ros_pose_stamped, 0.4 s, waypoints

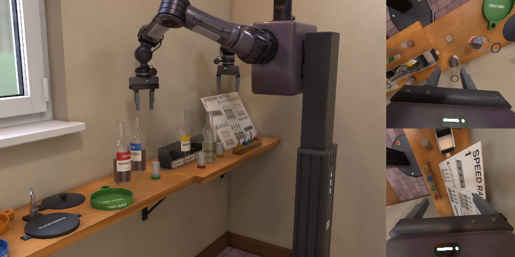R 455 -310 312, 0 0 -100, 98 -17 0, 110. L 504 303 283, 0 -1 -100, 50 86 -1, 48. Base. Camera -502 1476 496, 54 -82 -19, -84 -55 0
right_pose: {position: {x: 0.4548, y: -0.3097, z: 0.3122}, orientation: {x: -0.766, y: -0.643, z: -0.002, w: 0.001}}
right_gripper: {position: 0.1100}
left_pose: {position: {x: 0.5036, y: 0.3033, z: 0.2829}, orientation: {x: 0.261, y: 0.965, z: -0.004, w: 0.000}}
left_gripper: {position: 0.0476}
base: {forward: 0.0000, left: 0.0000, turn_left: 0.000}

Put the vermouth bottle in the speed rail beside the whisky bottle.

right_pose: {position: {x: 0.4549, y: -0.3088, z: 0.3130}, orientation: {x: -0.766, y: -0.643, z: -0.002, w: 0.001}}
left_pose: {position: {x: 0.5096, y: 0.4113, z: 0.2748}, orientation: {x: 0.320, y: 0.947, z: -0.001, w: -0.001}}
base: {forward: 0.0001, left: 0.0000, turn_left: 0.000}
